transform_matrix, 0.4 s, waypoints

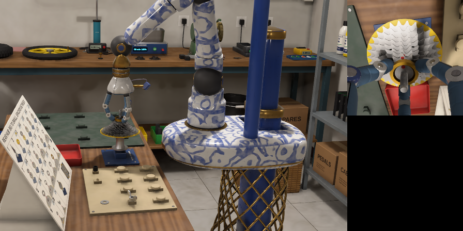R 385 30 146, 0 0 -100, 60 80 0, 36, tips 0 -27 146, 22 12 146, -23 12 147. Base. Camera 624 1814 689, -23 -93 -28, -97 22 4
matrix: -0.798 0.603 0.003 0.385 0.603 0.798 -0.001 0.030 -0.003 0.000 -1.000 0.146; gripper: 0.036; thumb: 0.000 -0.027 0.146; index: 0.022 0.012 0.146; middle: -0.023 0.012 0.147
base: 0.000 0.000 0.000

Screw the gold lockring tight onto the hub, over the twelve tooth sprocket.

matrix: -0.006 1.000 -0.001 0.384 1.000 0.006 0.006 0.032 0.006 -0.001 -1.000 0.145; gripper: 0.021; thumb: 0.000 -0.016 0.143; index: 0.012 0.007 0.143; middle: -0.012 0.005 0.142
